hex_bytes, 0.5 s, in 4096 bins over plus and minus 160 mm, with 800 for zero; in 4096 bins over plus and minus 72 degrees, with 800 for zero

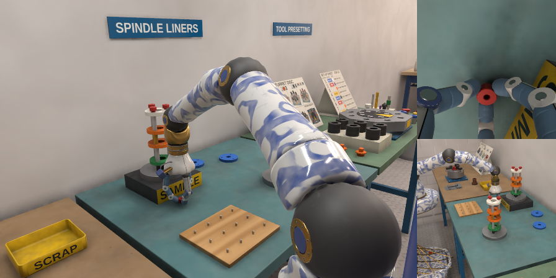R -99 448 855, 0 100 0, -53 0 85, 17, tips 0 -16 146, 14 8 147, -15 8 147. Base. Camera 1289, -1 29 96, 100 4 0

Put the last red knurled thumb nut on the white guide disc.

67869B4127F97FE73FFC6800800800800800800800800800800800800
